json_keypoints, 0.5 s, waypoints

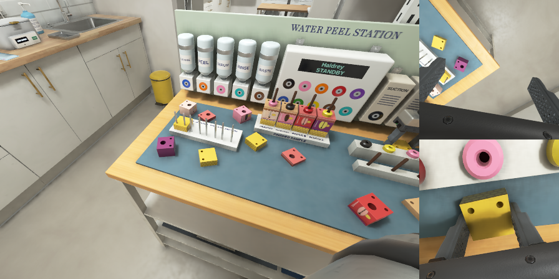R 272 -751 25, 0 0 -100, 56 83 0, 51. L 335 68 440, 0 0 -100, 0 100 0, 110. Base. Head -20 45. Camera 116 -28 445, 67 -24 -71, -34 -94 0
{"right": {"points": [272.4, -751.4, 144.9, 252.3, -780.5, 24.8, 292.4, -721.8, 25.0]}, "left": {"points": [335.1, 68.3, 560.3, 334.9, 133.2, 440.2, 335.1, 3.2, 440.3]}, "base": [0.0, 0.0, 0.000], "head": [-0.349, 0.784]}

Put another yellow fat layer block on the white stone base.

{"right": {"points": [274.2, -741.5, 199.2, 259.4, -768.1, 79.2, 288.8, -714.6, 79.2]}, "head": [-0.349, 0.782]}
